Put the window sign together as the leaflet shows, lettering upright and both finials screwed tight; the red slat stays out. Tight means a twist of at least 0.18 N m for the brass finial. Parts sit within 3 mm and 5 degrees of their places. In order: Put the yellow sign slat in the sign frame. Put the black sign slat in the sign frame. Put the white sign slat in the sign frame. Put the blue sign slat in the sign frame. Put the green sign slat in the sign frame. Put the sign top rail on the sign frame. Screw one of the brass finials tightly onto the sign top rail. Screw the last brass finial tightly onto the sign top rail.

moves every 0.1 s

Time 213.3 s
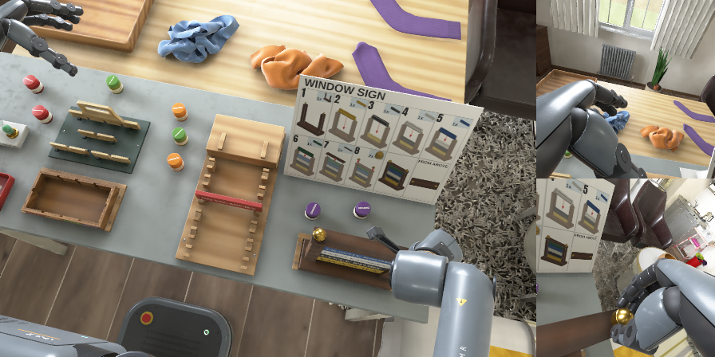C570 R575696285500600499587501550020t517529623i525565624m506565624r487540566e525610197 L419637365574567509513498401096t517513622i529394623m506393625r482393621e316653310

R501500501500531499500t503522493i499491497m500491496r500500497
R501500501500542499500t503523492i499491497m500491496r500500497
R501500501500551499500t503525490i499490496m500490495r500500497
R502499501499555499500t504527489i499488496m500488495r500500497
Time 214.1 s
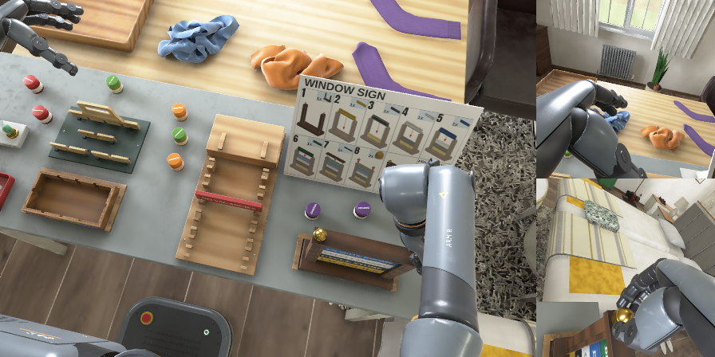C570 R576696285500600499558500419016t516531622i525564624m506564624r487540559e535615226 L419637365574567509514498401096t517513622i529394623m506393625r482393621e316653310

R500499499500555499500
R500499499500555499500t504524491i499489496m500489495r500501499
R500499498500555500500
R499499498500555500500t504523491r500501499
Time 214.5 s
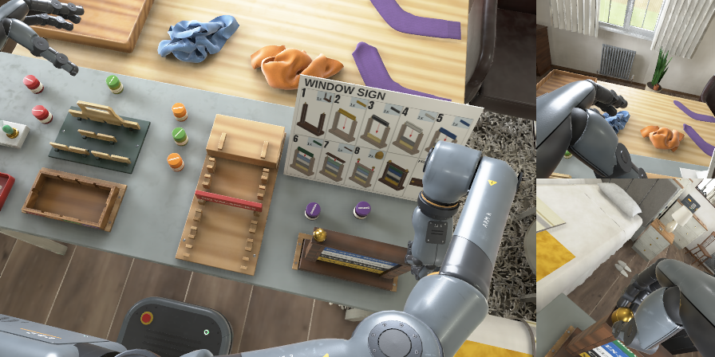C570 R576696285499600499480499402016t517532622i525564624m506564624r487541558e535619241 L419637365574567509514498401096t517513622i529394623m506393625r482393621e316653310

R499499499500555500500
R498499499500554499500
R498499499500554499500
R498500500501554499500t503524490i499487496m500488495r500501499
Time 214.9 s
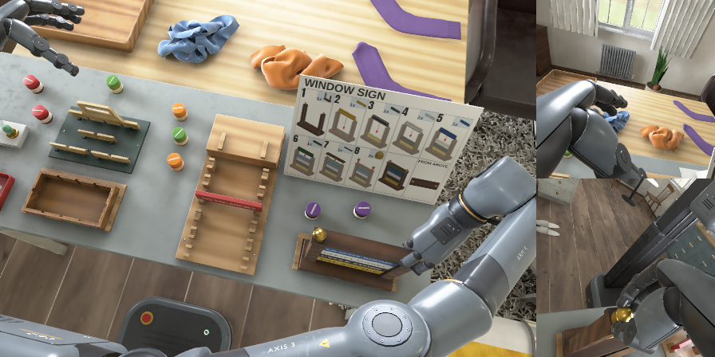C570 R576696285499600499421499439016t517532622i525565624m506564623r487542557e536627245 L419637365574567509513498401096t517513622i529394623m506393625r482393621e316653310

R498500500501554499500
R498499500501555499500
R498500500501555499500
R498500500501555499500t503526490m500488495
